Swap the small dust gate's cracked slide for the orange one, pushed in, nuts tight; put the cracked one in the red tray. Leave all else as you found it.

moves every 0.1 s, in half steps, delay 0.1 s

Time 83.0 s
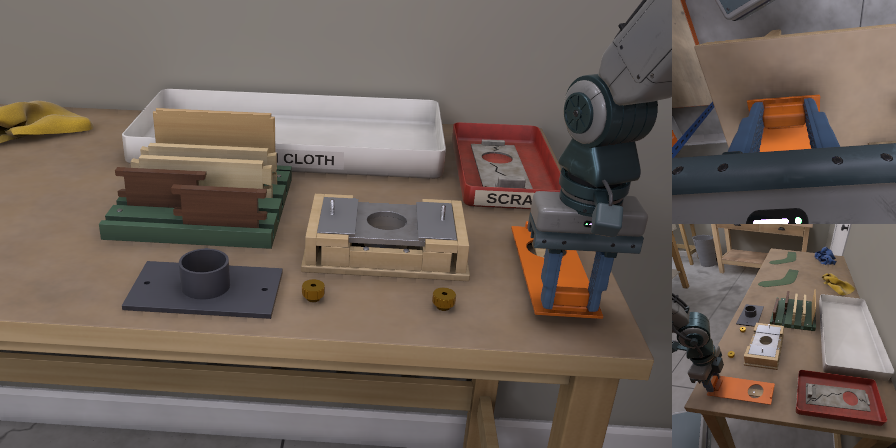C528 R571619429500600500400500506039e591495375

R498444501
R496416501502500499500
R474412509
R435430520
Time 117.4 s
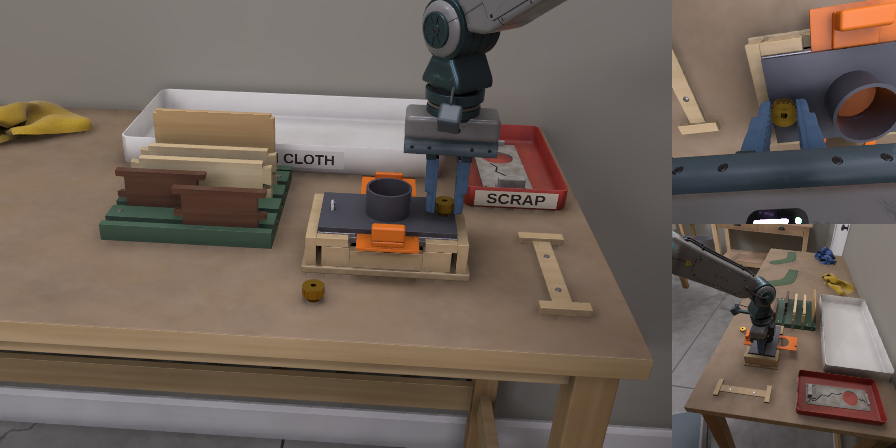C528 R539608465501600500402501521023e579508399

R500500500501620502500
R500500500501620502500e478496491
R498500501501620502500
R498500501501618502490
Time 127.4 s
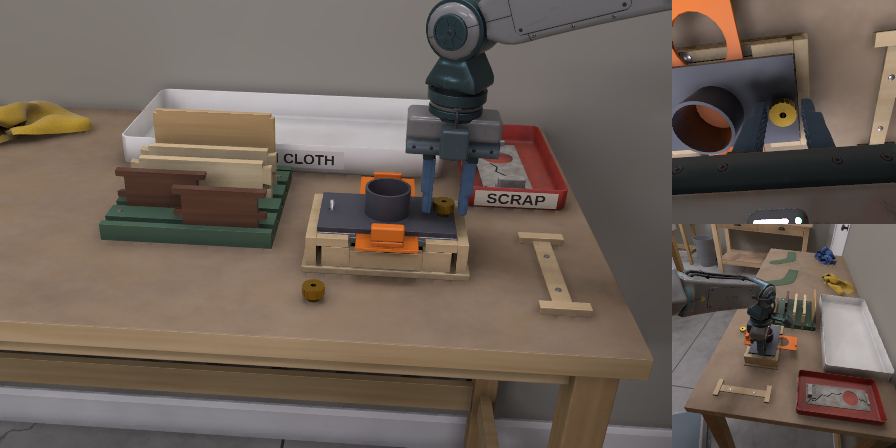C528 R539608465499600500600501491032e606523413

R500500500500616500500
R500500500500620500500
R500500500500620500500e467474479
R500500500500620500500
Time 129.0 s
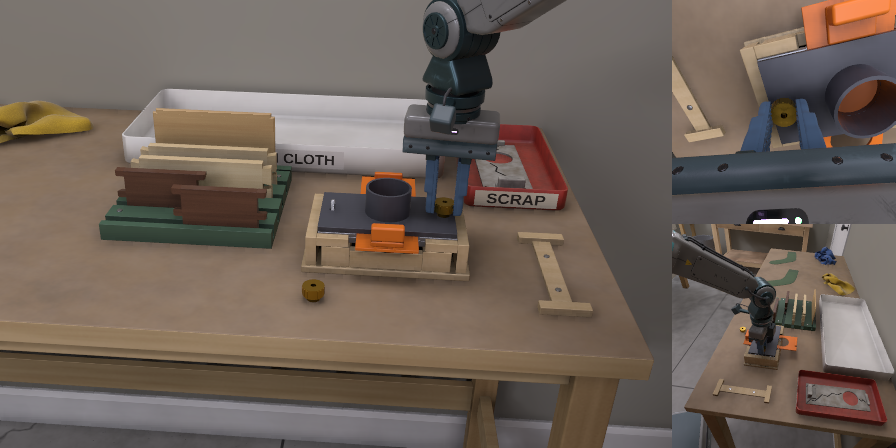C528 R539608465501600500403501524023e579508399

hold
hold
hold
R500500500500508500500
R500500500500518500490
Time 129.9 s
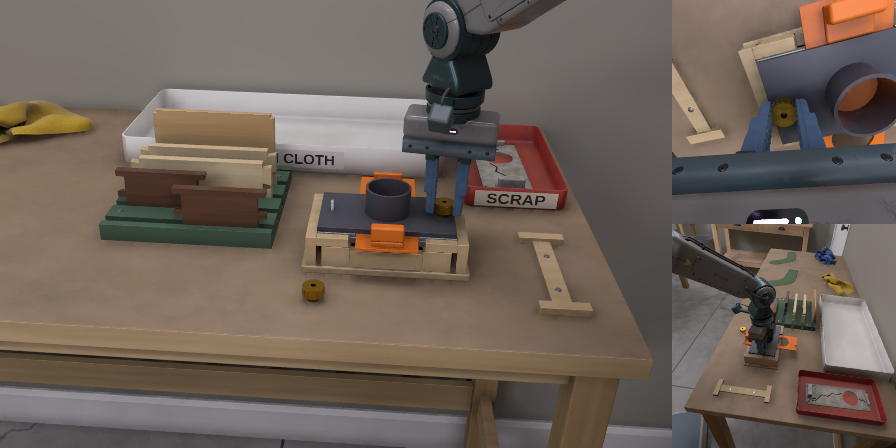C528 R539608465501600500402501521023e579508399

hold
R500500500500502500519
hold
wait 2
R500490500
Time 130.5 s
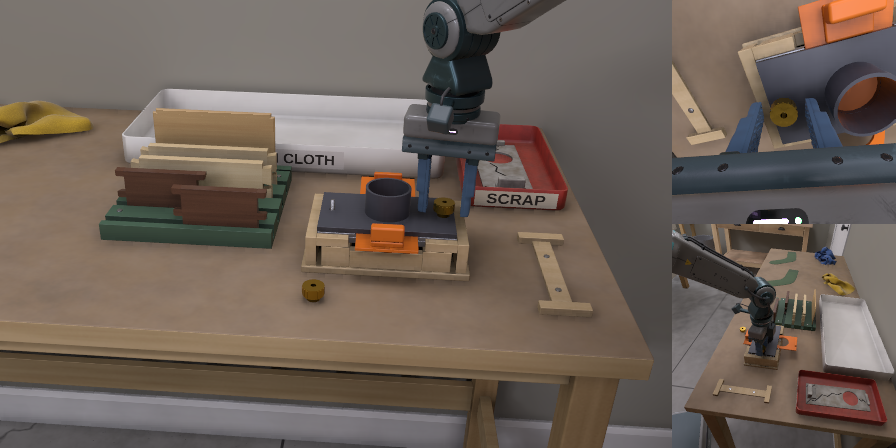C528 R539608465500600500402500522042e579508399

R500472500
R495448496500492500500
R484426489500478500500
R464432475500454500500
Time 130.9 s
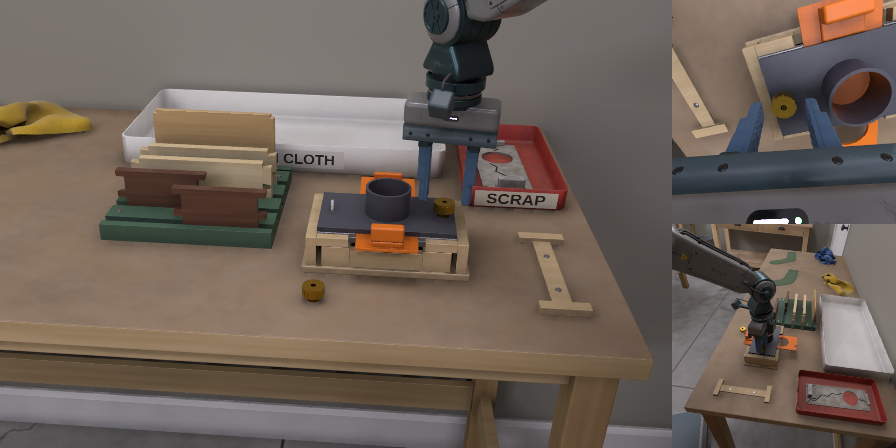C528 R538603464500600500402500520042e579506396

R437464455500422500500
R420492445500400500500
R414500441499394498500e491504504
R416500440499394498500e490508510
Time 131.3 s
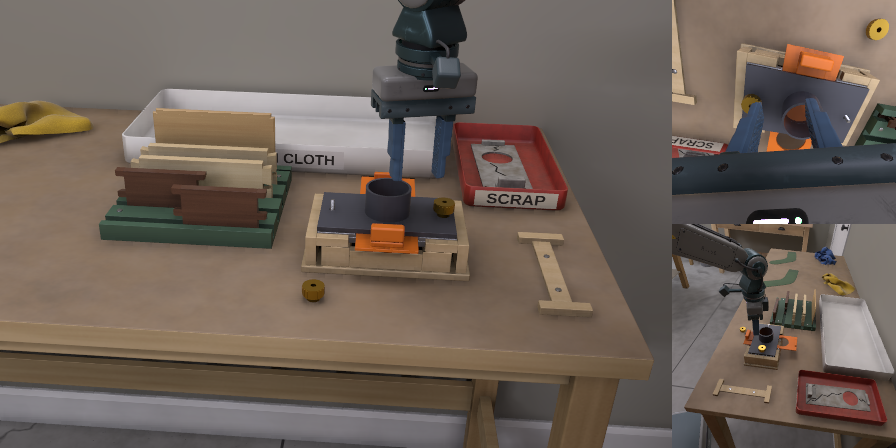C528 R526593456500600500405500467042e578503392

R417500442500394500500e487510512
R417512442500396500500
R421530444500400500500
R437556455500420500500
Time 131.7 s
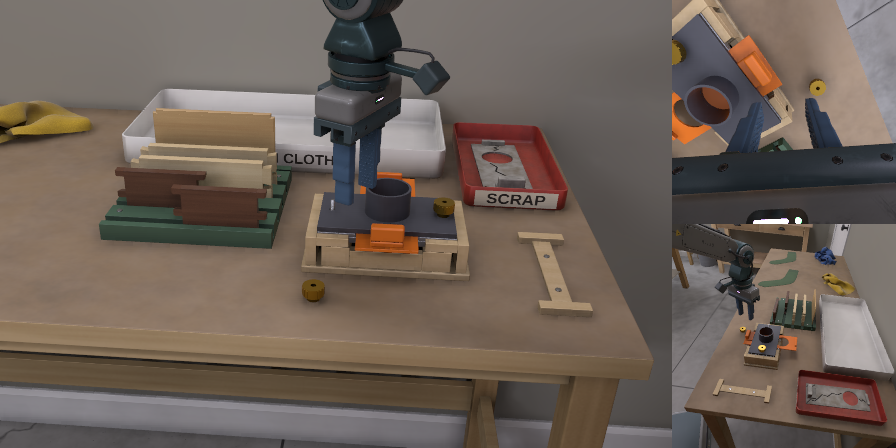C528 R506595442501600500466501406042e573507396

R465582473498454501500
R486586488498480501500
R496566498
R499538498
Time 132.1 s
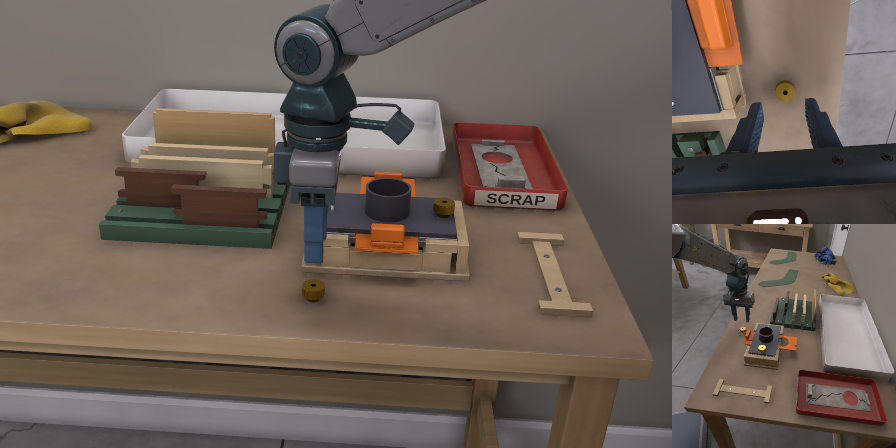C528 R499610437500600500497500400042e569512402

hold
R503502500
hold
R500500500
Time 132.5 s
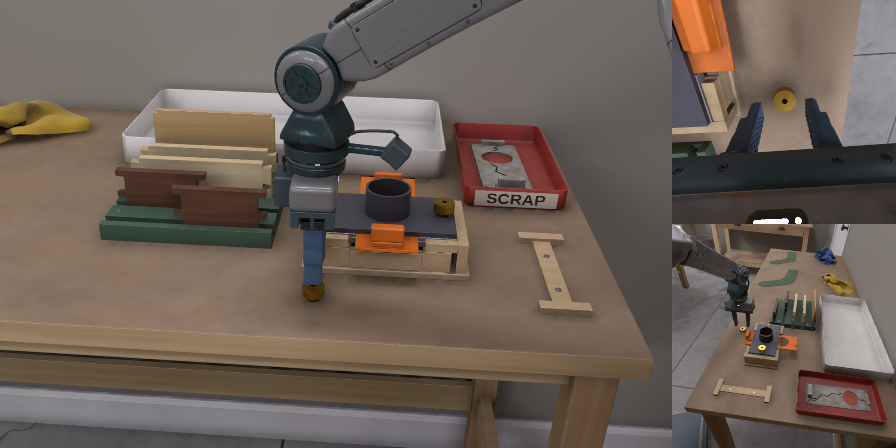C528 R499615437500600500497500400042e568514403

R500510500
R500524500
R499536498
R500538497
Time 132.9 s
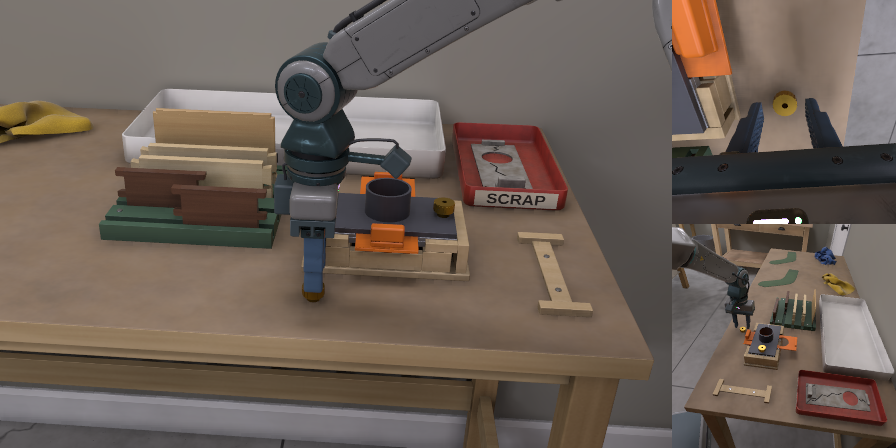C528 R499618437500600500497500400042e568514404

R502528499
R501514502
hold
hold
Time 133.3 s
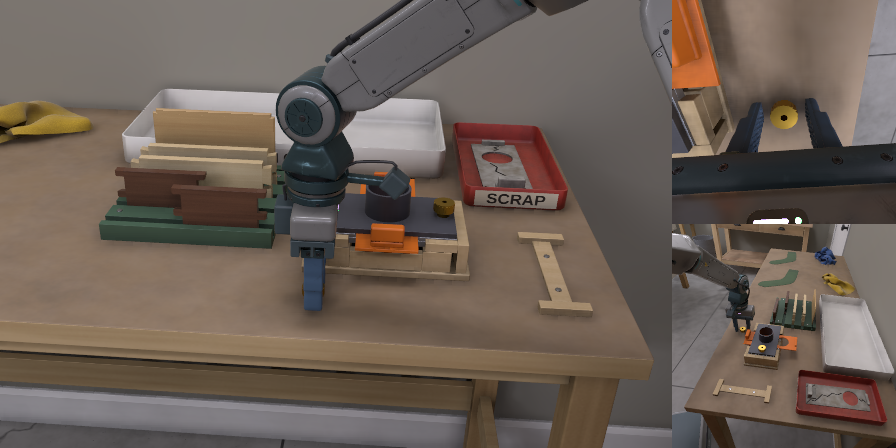C528 R499623437500600500497500400042e566517406

hold
R500498500500500500472
hold
hold
hold
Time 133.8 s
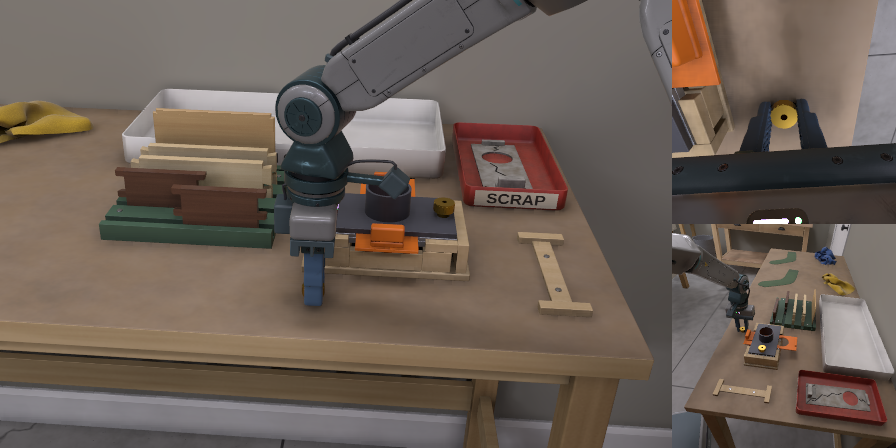C528 R499623437500600500497500400024e566517406

R500492500500498500500
R500476500500496500500
R500450500500484500500e520486490
R502426499500468500500e528480487
R502408506500450500500e532478486
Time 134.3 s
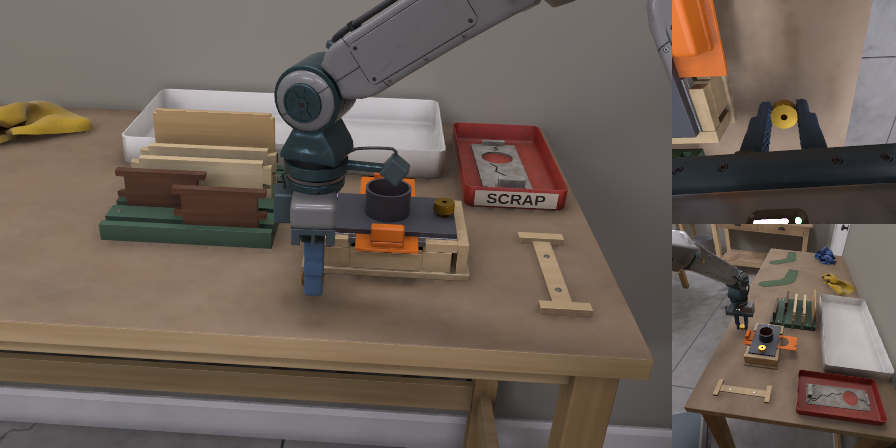C528 R499618437500600500502500400024e568515405

R502398516502434499500e531484492
R503414535502418499500
R508448554500404500500
R511478572499396498500
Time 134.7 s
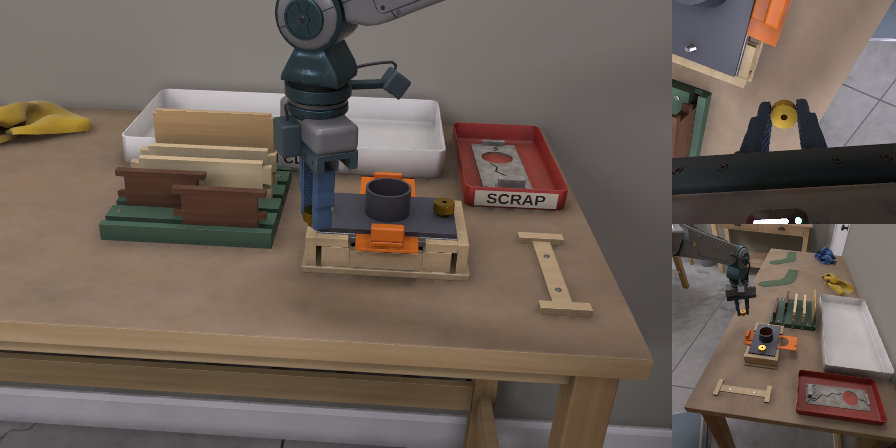C528 R499597440500600501548501412024e575512404

R511494582502394499500
R509500580502396499500
R511502576502402499500
R508510561500420500500e504552539
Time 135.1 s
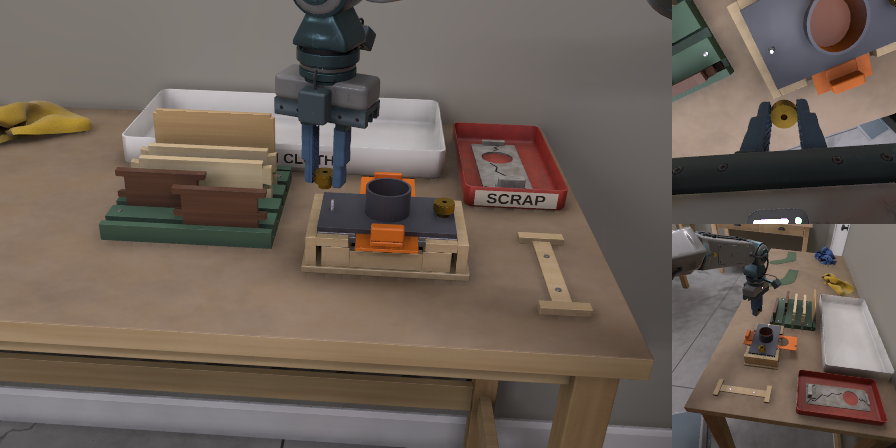C528 R502594456500600500596500472024e578523414

R506522538500448500500e504540529
R503524518503474500500
R499510506
R500500500500498500500
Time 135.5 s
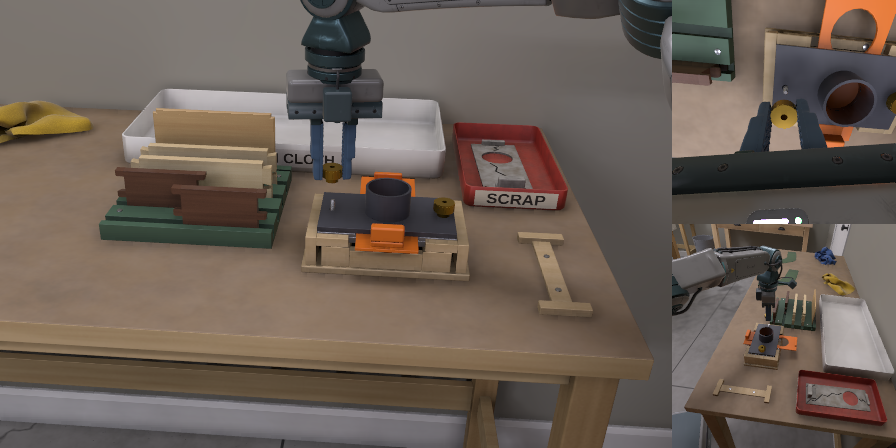C528 R503598466500600500599500514024e578531421

hold
R500500500
R501502502
R502506503
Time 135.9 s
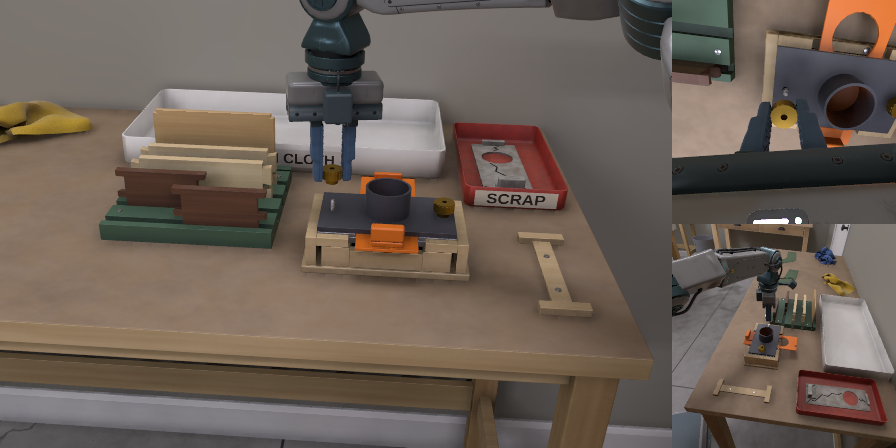C528 R503598466500600500599500515024e578531421

R504508505
R502508503
R501510502
R500510500
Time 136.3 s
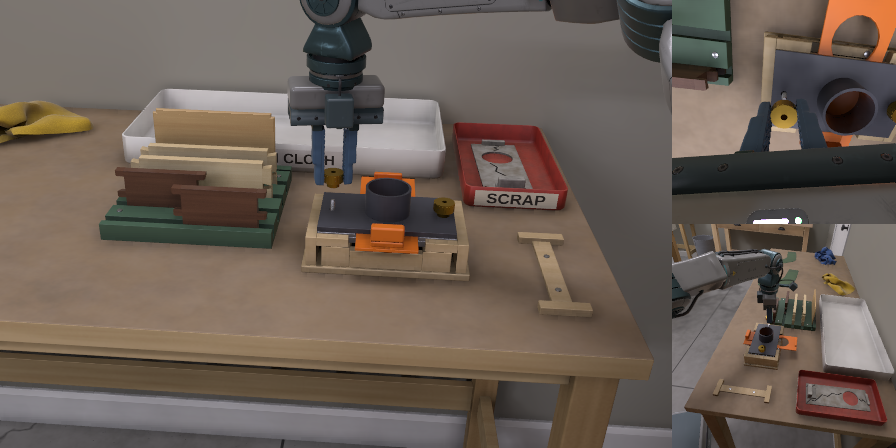C528 R504600467500600500599500515024e578532421

R500510500
R500512500
R500512500
R502510499
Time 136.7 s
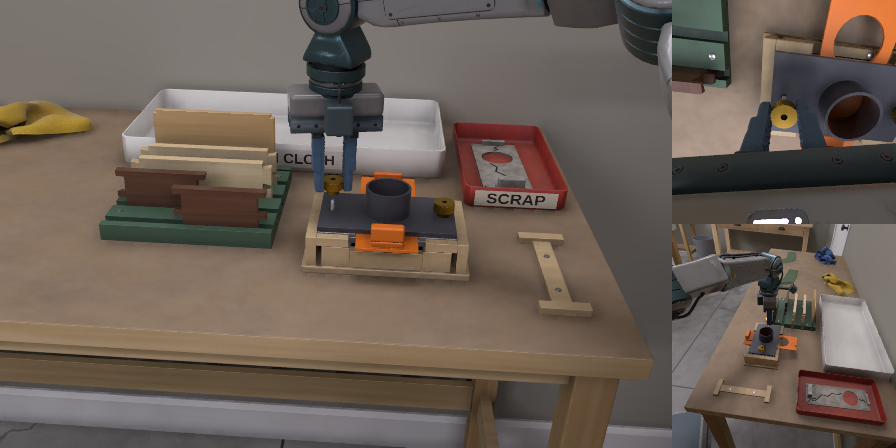C528 R504603467500600500599500515024e578533422

R502510499
R501510502
R500510500
R500510500
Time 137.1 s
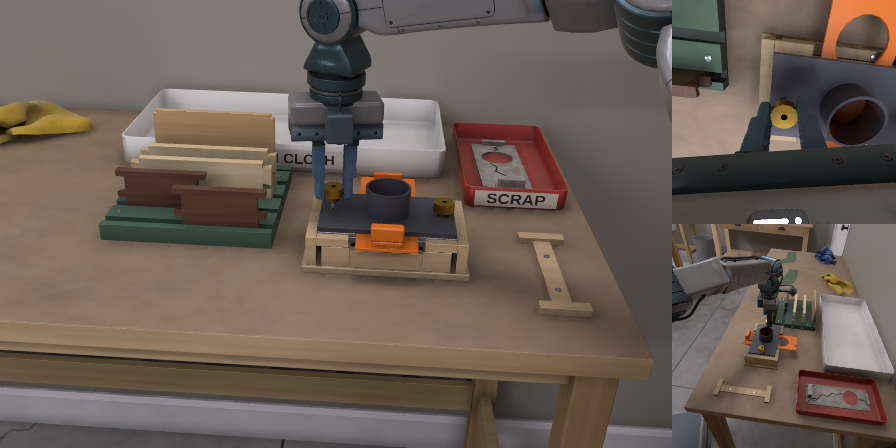C528 R504605467500600500599500514024e578533422

R500510500
R500510500
R500508500
R500506500
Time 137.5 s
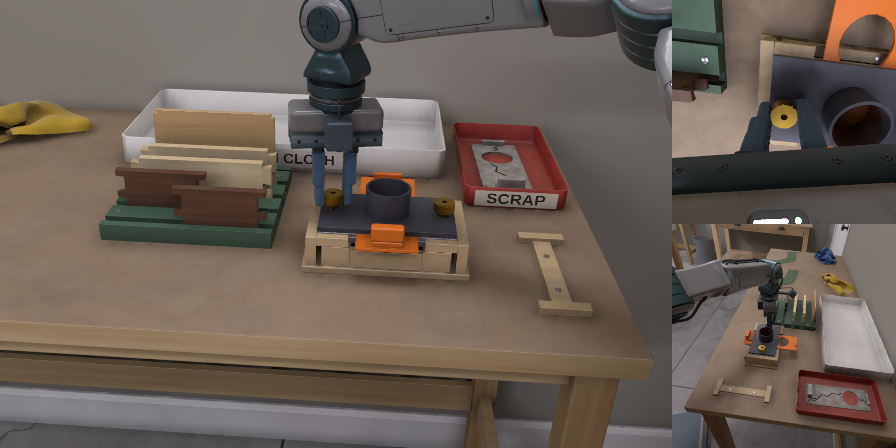C528 R504608467500600500599500514024e578534423

hold
hold
R502502499500550500500
R500502497498600501500e489482486
R500502497498618501500
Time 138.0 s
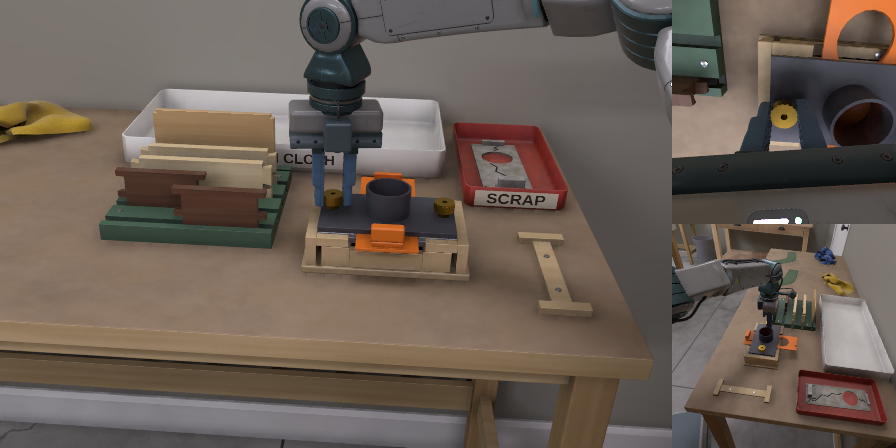C528 R504608467500600500600500500024e578533422

R499502498500618500500
R500500500500620500500
R500500500498620501500e483480483
R500500500500620500500
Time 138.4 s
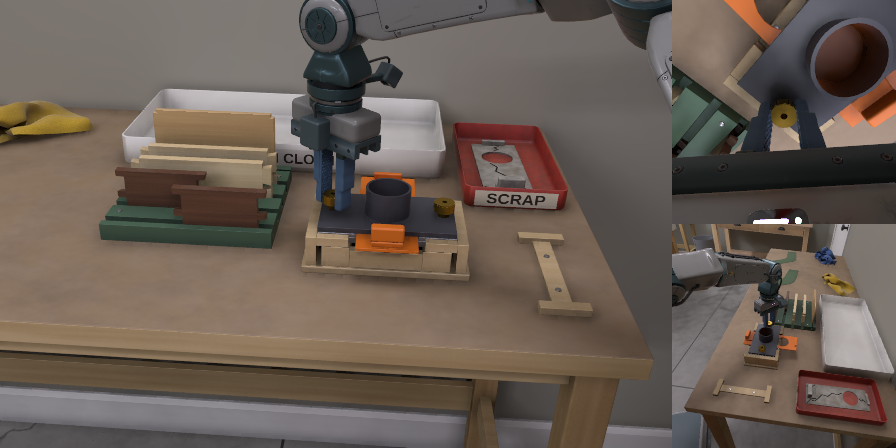C528 R504608467500600500563500422023e574528418

R498500501500620500500
R498500501501618502500
R498500501501618502500e481484481
R500500500500620503500
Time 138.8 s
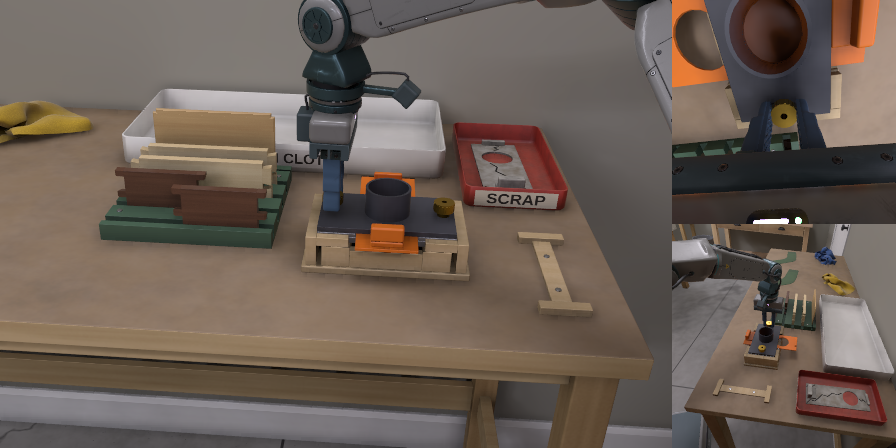C528 R504608467500600500468500405023e568523413

R498500501500620503500
R498500501501620502500
R498500501501620502500
R498500501501618502500e478492484
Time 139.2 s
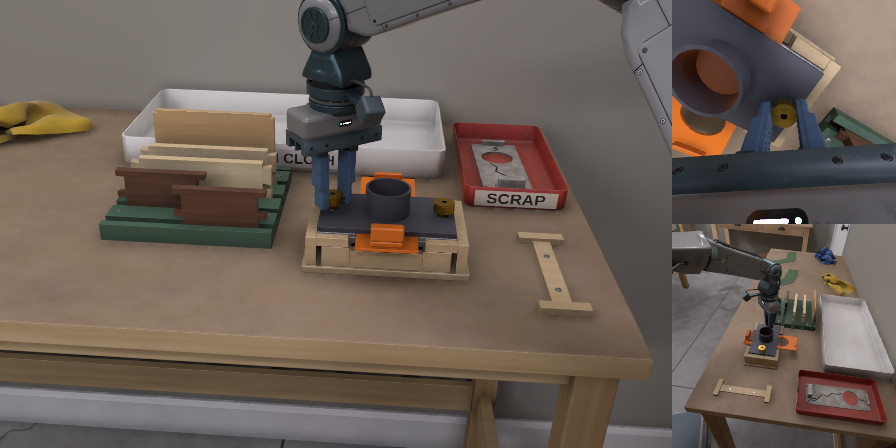C528 R503608466500600500410500456023e564521409

R498500501501618502500
R500500503501620502500
R500500503501620502500
R500500503501620502500
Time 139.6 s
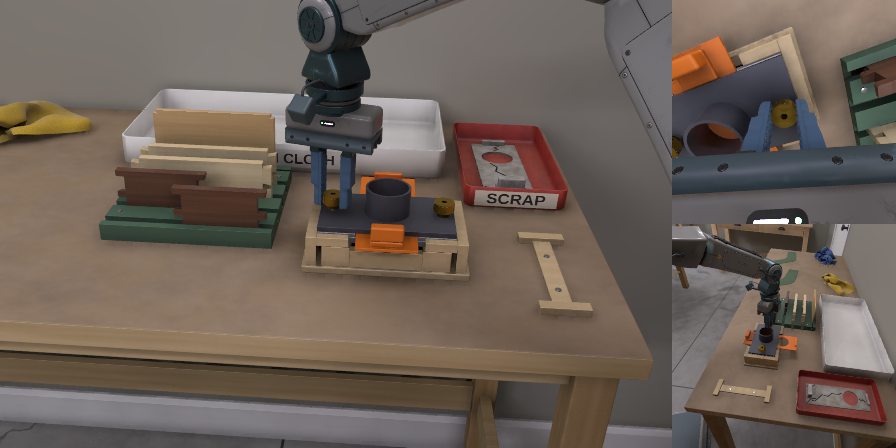C528 R503608466501600500409501542023e558519405

R498500501501620502500
R498500501501620502500e481494484
R498500501501618502500
R500500503503618500500
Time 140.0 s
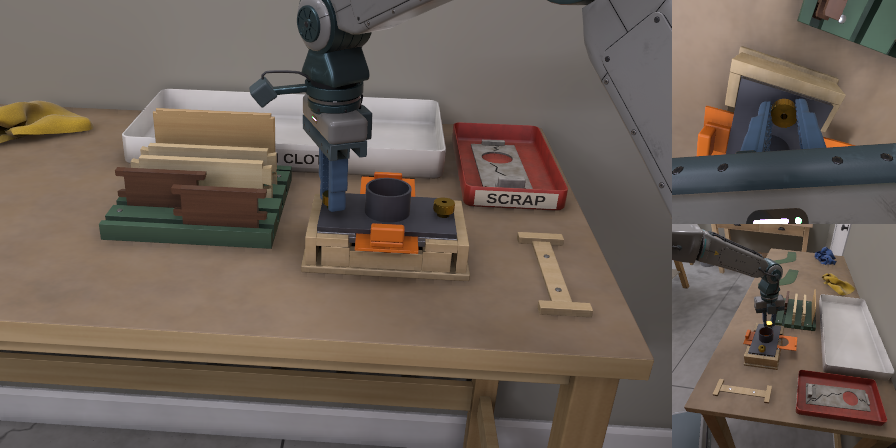C528 R503608466501600499477501597023e553518402

R501500502503612500500
R501500502503570500500
R500500500503518500511
R500500500503454500500
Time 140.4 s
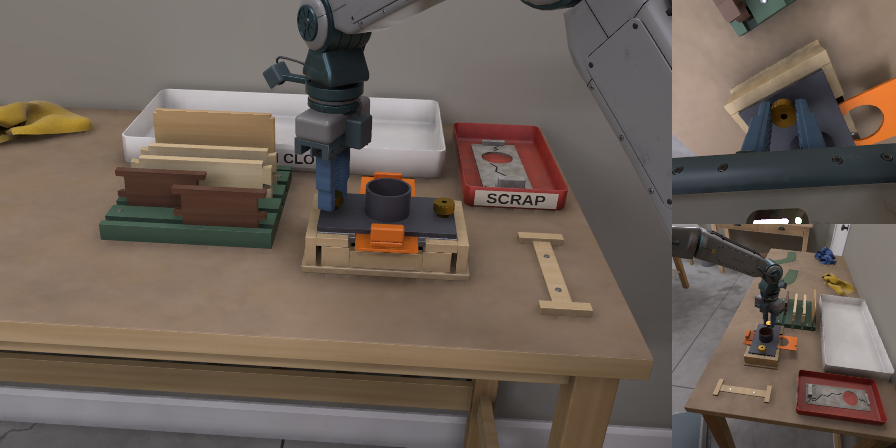C528 R503608466500600499548501588023e548518399

R500500500502406499500
R501500502502384499500e529502519
R500500500500380500500
R503500500499380498500
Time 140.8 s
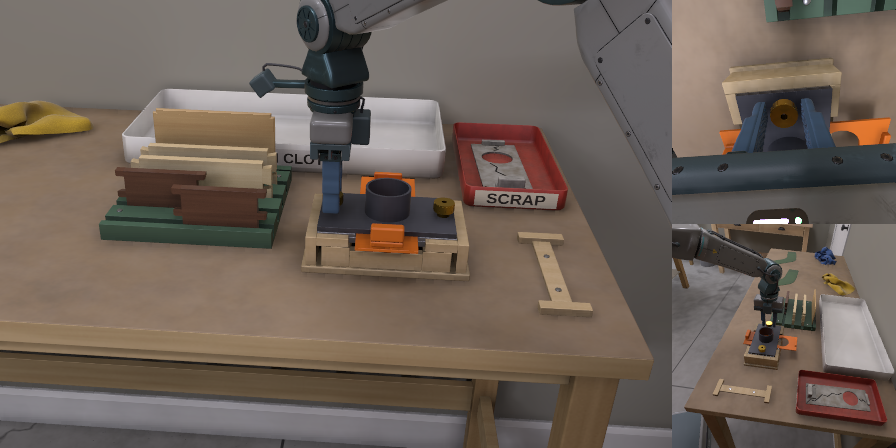C528 R503608467500600500483500598034e554518402

R500500500499380498500
R500500500500382500500
R500500500500382500500
R500500500499380498500e528508521
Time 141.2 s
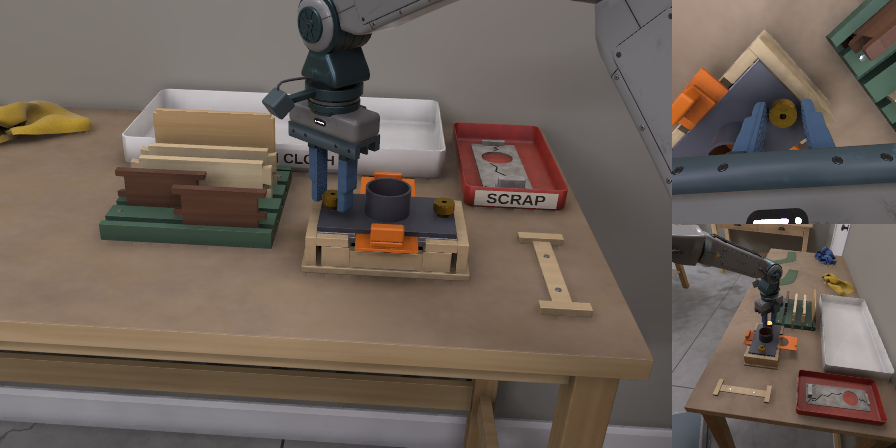C528 R503608467500600500418500557034e557519404

R500500500499380498500
R502500499500380500500
R500500497500380500500
R500500500500382500500
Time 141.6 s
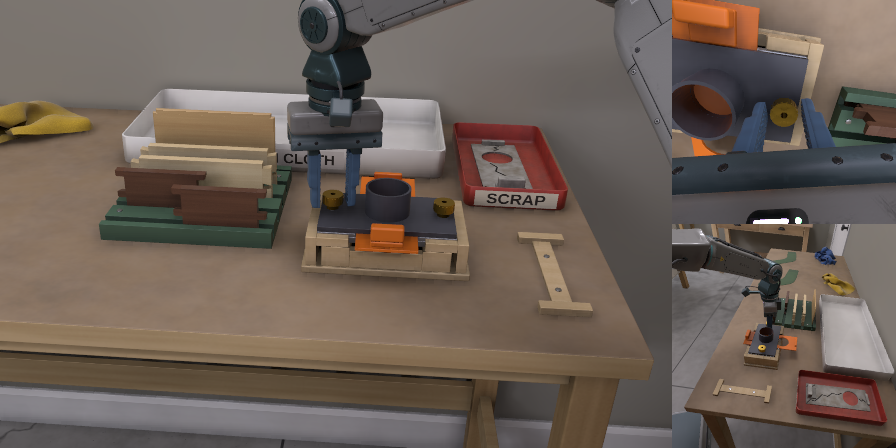C528 R503608467500600500404500472034e563520409

R501500502502382499500e527516523
R500500500502380499500
R500500500499380498500
R500500500499382498500
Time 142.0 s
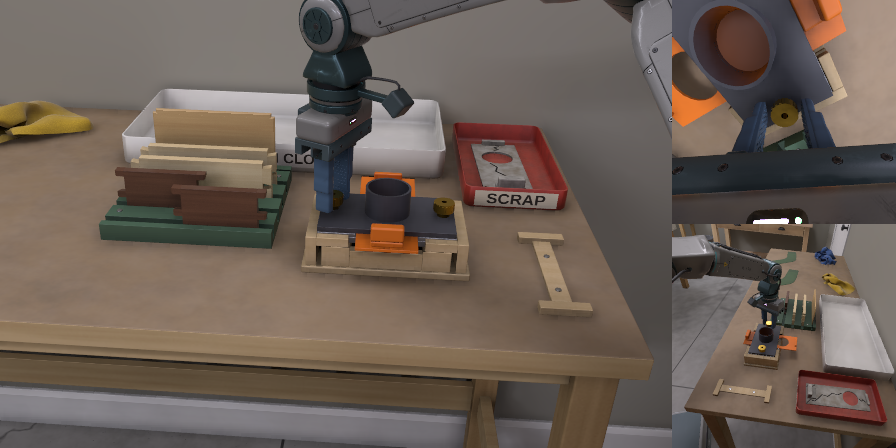C528 R503608467500600500473500404034e569524414

R500500500500382500500
R500500497502380499500e525522521
R500500500502380499500
R501500502500380500500
